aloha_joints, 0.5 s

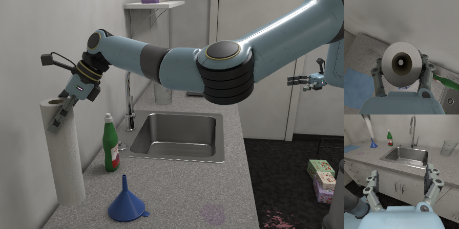R joints 8 38 62 -58 81 -104, 466 -352 1129, 40 90 -15, 91 -41 3, 104. L joints 9 68 79 -145 73 60, 437 772 1240, 26 56 -79, 91 -41 1, 64. Torso joints 724. Camera -293 953 1537, 74 -56 -37, -60 -80 -1
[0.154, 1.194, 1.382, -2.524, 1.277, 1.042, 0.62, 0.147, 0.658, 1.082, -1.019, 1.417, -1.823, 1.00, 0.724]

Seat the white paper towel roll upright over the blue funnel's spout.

[0.148, 1.218, 1.784, -2.544, 1.663, 1.338, 0.58, 0.145, 0.658, 1.084, -1.019, 1.416, -1.823, 1.00, 0.724]
